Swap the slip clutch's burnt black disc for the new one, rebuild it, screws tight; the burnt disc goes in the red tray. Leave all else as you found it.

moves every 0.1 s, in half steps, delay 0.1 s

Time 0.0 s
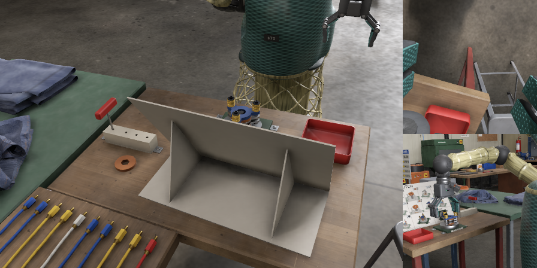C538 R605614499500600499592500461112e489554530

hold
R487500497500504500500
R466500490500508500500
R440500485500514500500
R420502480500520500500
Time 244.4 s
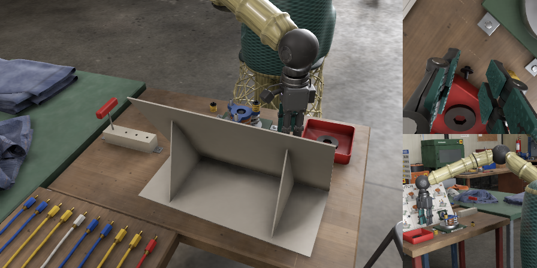C538 R551643434500600500501500600035e490553531

hold
hold
R498518501500498500495
R494534500
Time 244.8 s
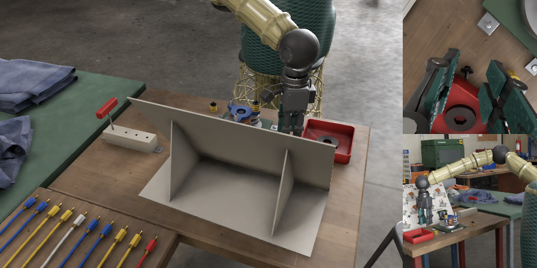C538 R551646434500600500500500600030e490553530

R494534500500498500500
R496526501
R501522502
R500524500
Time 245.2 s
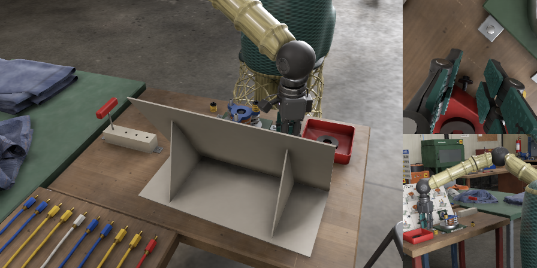C538 R550652434500600500500500600030e489556529

R500524500
R500522500
R500512500
hold
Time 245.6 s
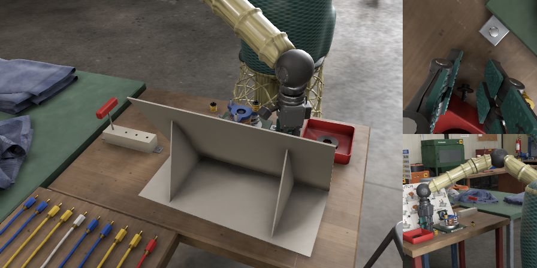C538 R550656433500600500500500600030e489558528

hold
R502500501500500500471
R502500499
hold
hold
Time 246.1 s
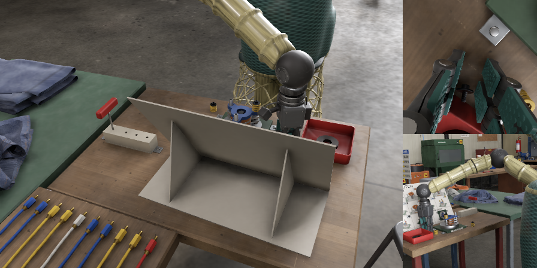C538 R550656433500600500500500600019e489558528

hold
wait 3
R495484504
R489468505498498501500
R490464509497490503500
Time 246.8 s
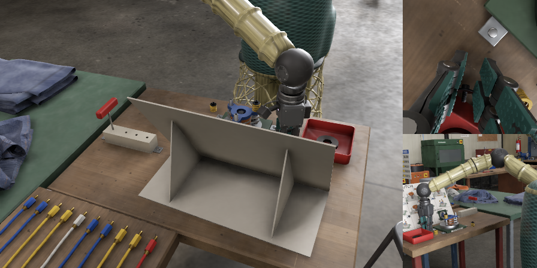C538 R549651434499600499498501600019e488556529

R495472512497478505500
R500482515495464512500
R503488520494450516500
R509492525493442521500
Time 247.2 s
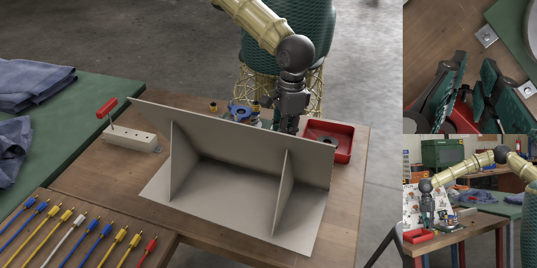C538 R549648438491599493467504594019e487551532

R509492526492440523500
R513492532485442527500
R516492537477448529500
R519492540469452531500
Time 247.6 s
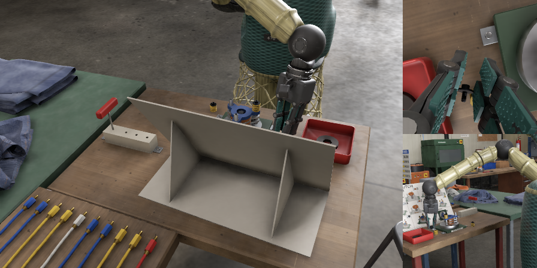C538 R552646445477593472430504571019e491542538

R520494542465456532500
R521496546461462533500e571426547
R521500548458468534500e590434542
R522506550454474535500e610448532
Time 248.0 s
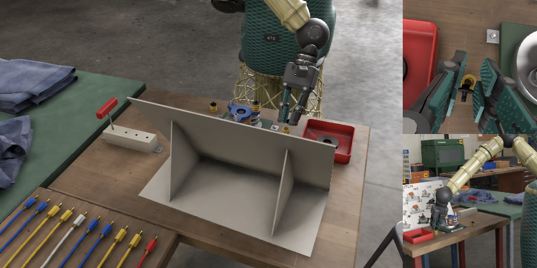C538 R556646454468575442414502550019e506526548

R522510550449482533500e607474512
R520516542447488527500e563520473
R517520533451492524500e520560437
R512520522461496517500e503570433
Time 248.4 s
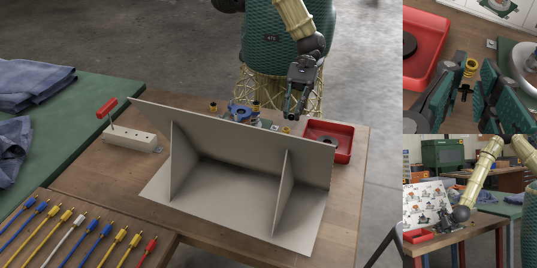C538 R561650464463537415408500540019e520528544

R510518514472500512500e499562444
R506516507485502506500e491550459
R500516500493502504500e486538471
R498510499e487522483
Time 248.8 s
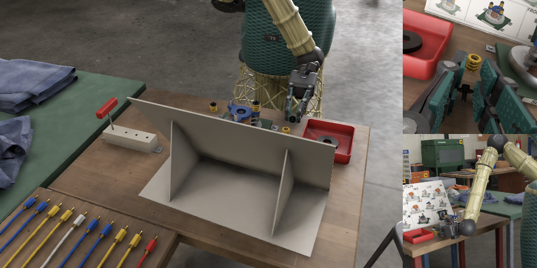C538 R562653465462527412408500540019e519539535

Re495506495
hold
hold
R500502500502500499513
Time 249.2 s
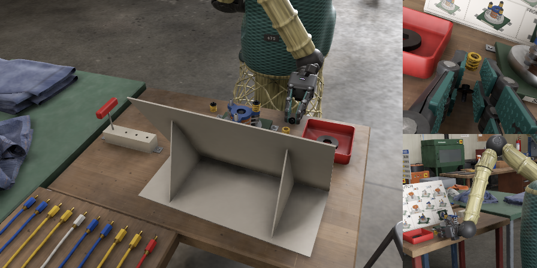C538 R562653466462526412408500540019e518540534

hold
hold
hold
R500496500
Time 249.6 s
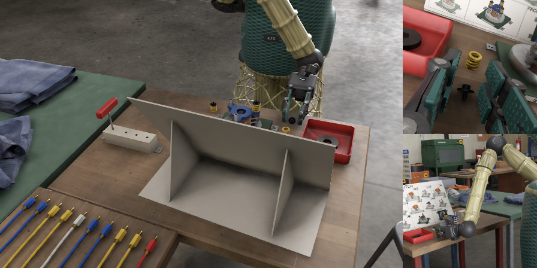C538 R562653466462527412408500540033e518540534

R499482498505500496500e462498504
R499470496514500492500e438488517
R494472493531502485500e419478530
R495480491547500481500
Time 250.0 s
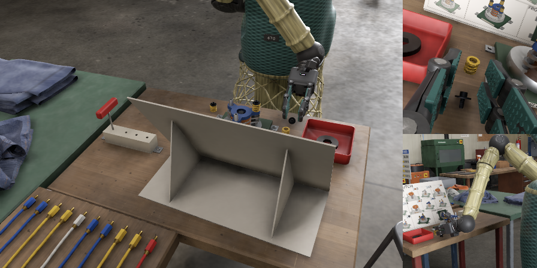C538 R561649465463540416409500541033e506537537

R495486489559500474500
R494488485566500470500
R496490485570500467500
R496496486572498466500e402564491
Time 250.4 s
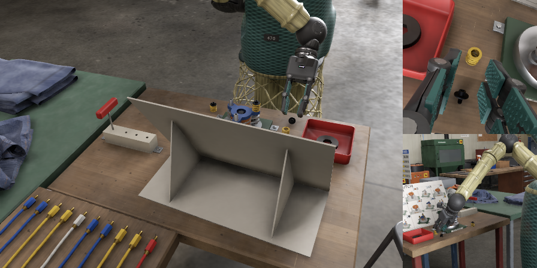C538 R560646462475580446409500541033e485539543

R497506488570498468500e418586473
R497512488566500470500e440596462
R500512492553500475500
R498510494540500481500
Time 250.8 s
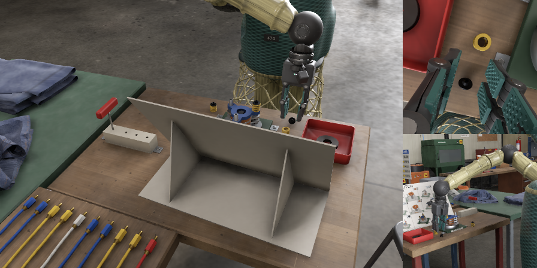C538 R559647460495599489409500541033e471557536

R499506498524500489500
hold
hold
hold
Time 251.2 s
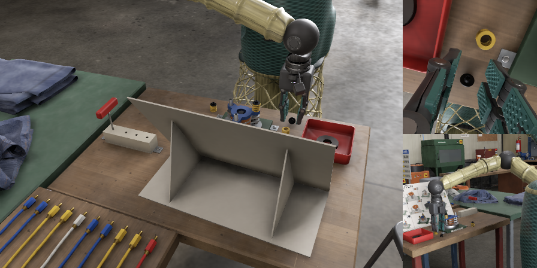C538 R559648460500600499409500541033e470562534

hold
R500502500
R500502500
hold
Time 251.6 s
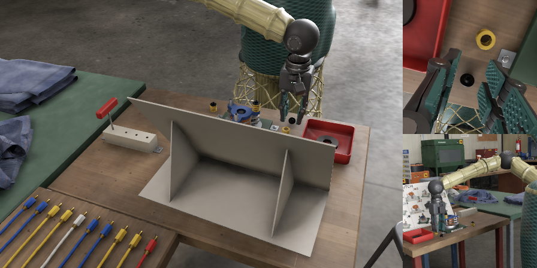C538 R559648460500600499409500541033e470562534

R499502498
hold
hold
hold
R501510504500494500497
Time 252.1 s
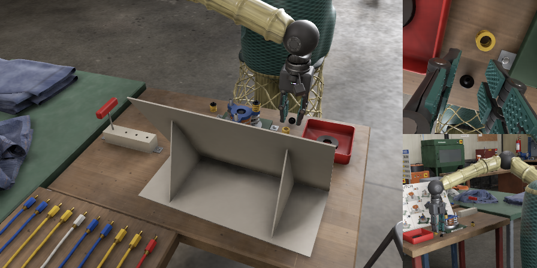C538 R559649459500600499409500541033e470562534

R501520504500490500500
R499522502
R501518502500498500500
R501516502
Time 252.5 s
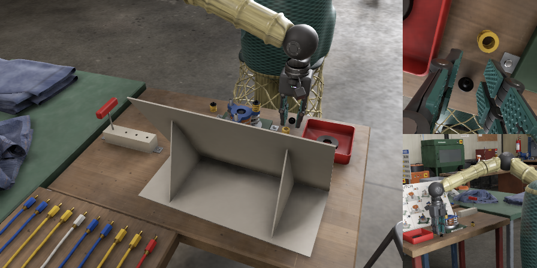C538 R559653460500600500407500536030e470564533

R500516500
R500510500
hold
R500500500498500501471
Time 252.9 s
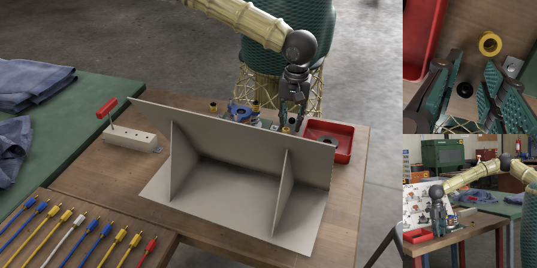C538 R559655460500600500407500536030e470565532

R500500500
hold
hold
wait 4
R500498500
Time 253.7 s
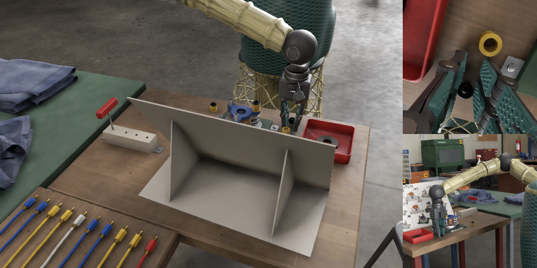C538 R559655460500600499407500536020e469565533

hold
hold
hold
R502482499
R500464500498500501500
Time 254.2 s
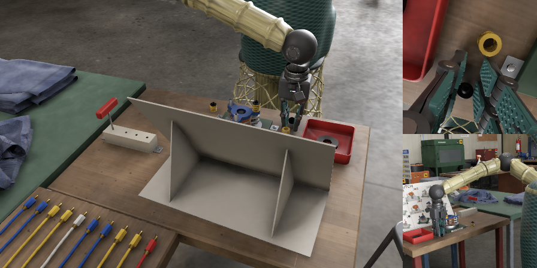C538 R559654460500600499407501536020e470564533

R497460497487502506500
R495468491472504512500
R492474486456504520500
R489478484442506524500
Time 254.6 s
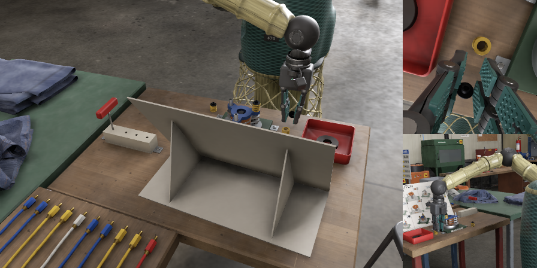C538 R558647458491597479408500538020e472553538

R487484481437504527500e553418533
R486490479435502528500e564432522
R488496478437500527500e573448509
R489498482443500526500
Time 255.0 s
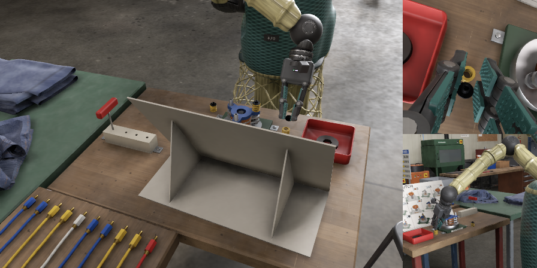C538 R555644453473574438408500540020e485538543

R492502488454500521500
R495502491469500515500
R496502495483500507500
hold
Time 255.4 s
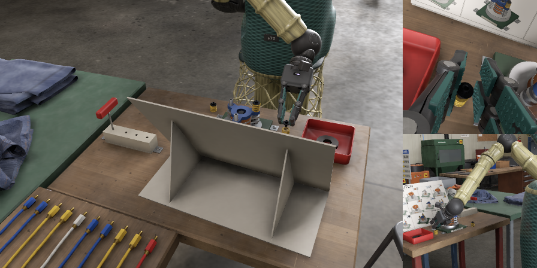C538 R554644451466553422408500540020e494536541

hold
hold
hold
R500506500
R501510498
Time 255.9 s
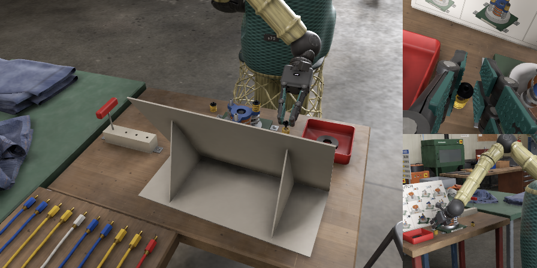C538 R554645451466553422408501540020e495537541

R501512498
R500510500
hold
R500500500500500500511
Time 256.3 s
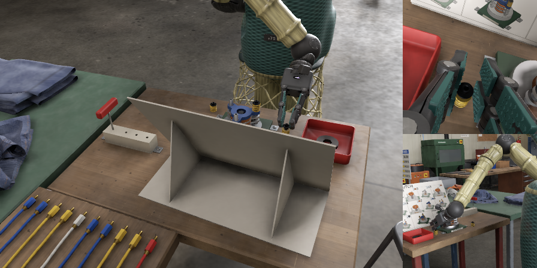C538 R554647451466553422408501540020e495538540

hold
hold
R500500500
hold
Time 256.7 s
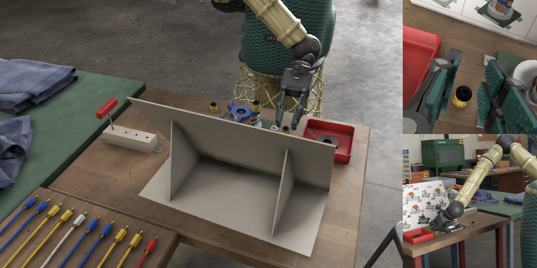C538 R554647451466553422408500540031e495538540

hold
R500482500504500499500
R501468498510498497500
R501470498523490494500
R501482496537482492500e450486530
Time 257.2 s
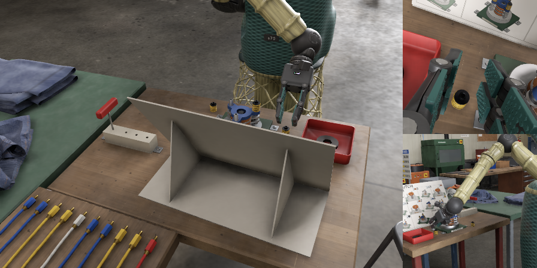C538 R554642450471563428407498536031e491535543

R498486492545474490500e449488533
R500484494548470487500e438506523
R503488495547466489500e432528508
R501496498545460498500e440544492
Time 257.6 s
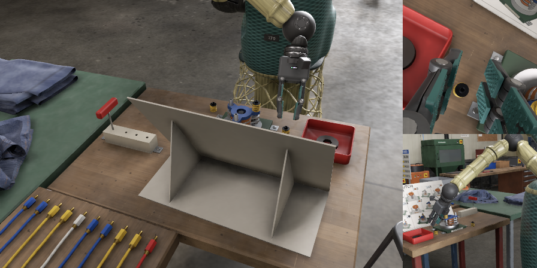C538 R554639449488584447401496516031e479537548

R500502500543454505509
R501502502542450509500
R501506504542446511500
R501508504542444509500
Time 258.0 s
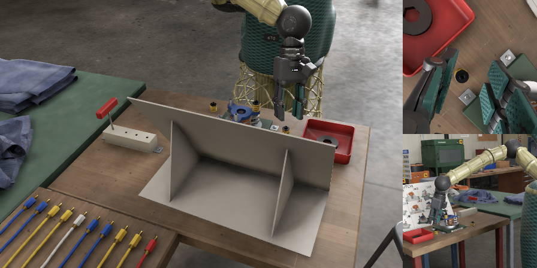C538 R554640450498597477405491471040e471549542

R501508504539444506500
R501506504532454502500
R501504502525466499500
R501502502515482500500
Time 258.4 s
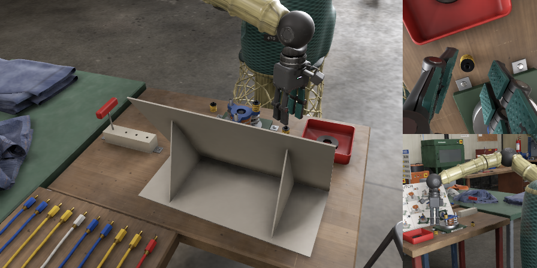C538 R554641450500600497418499443040e471559535

hold
hold
R501514502500500500492
R500532500
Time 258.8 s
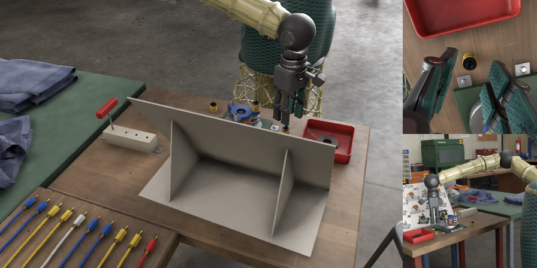C538 R554642451500600499419500441040e471561534

R500544500
R501548502
R499542502
R498530501
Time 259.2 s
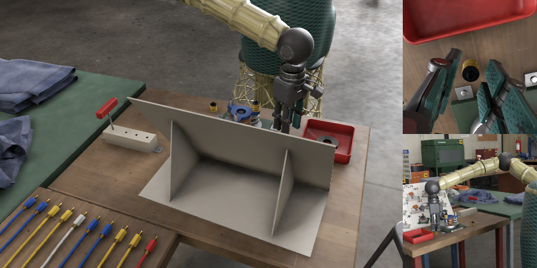C538 R554652451500600500419500441032e471565532

R500516500
hold
hold
R500498500498500501468
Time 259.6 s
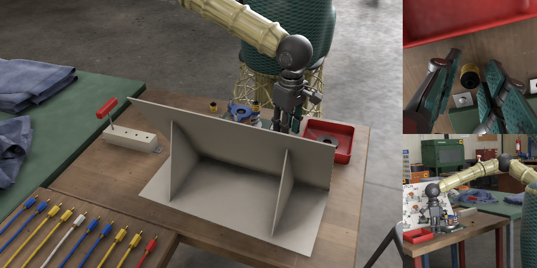C538 R554654451500600499419500441032e471566531

hold
hold
hold
hold
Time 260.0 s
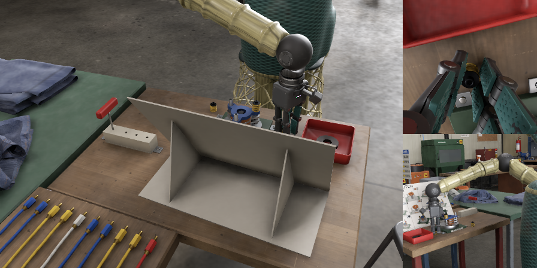C538 R554654451500600499419499441018e471566532

hold
R500480500500498500500
R498460501500494500500
R492446500500482500500
R485442500502468499500
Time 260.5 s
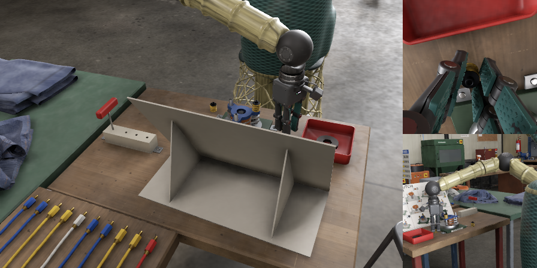C538 R553647451500600499423499436018e470563533

R479442498502452499500
R474444495500438500500
R470446496500432500500
R468448496501430502500
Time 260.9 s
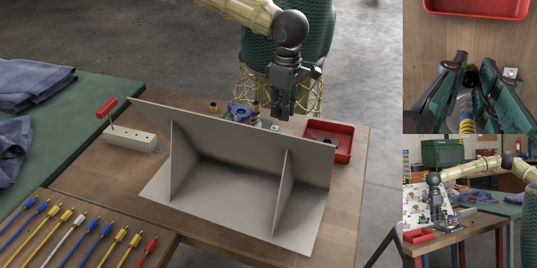C538 R547634450501600499458499409018e464563536

R465450495501424502500
R465454495500416500500
R462468496500410500500
R459482495501408502500
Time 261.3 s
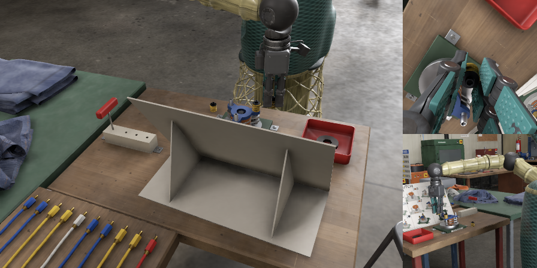C538 R540625449501600499511499401018e459566539

R459492495501404502500
R459496495502404499500
R457500495500404500500
R457502495500406500500
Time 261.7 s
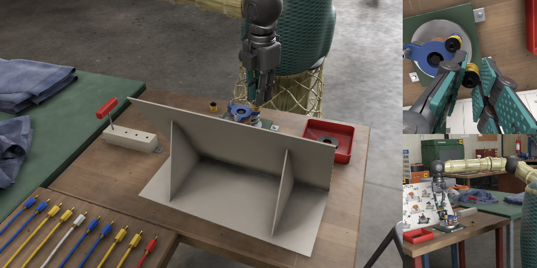C538 R531623448501600500574499433018e452573540

R459502495501404502500
R459500495501404502500
R464504495500414500500
R470504496500430500500
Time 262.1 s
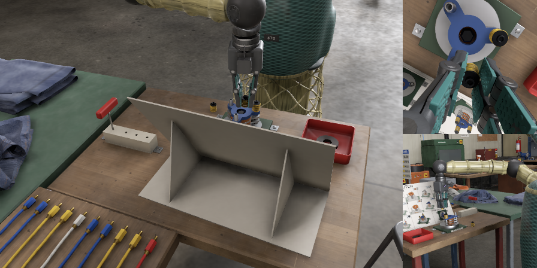C538 R520624447500600500600500506018e447579541

R481512497498454501500
R492522500498478501500
R498520501500492500500
hold
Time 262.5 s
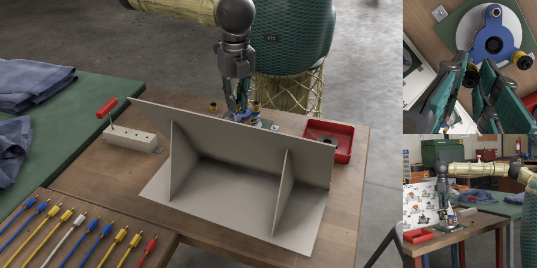C538 R518627447500600499596500528018e445582541

hold
hold
hold
R498506501
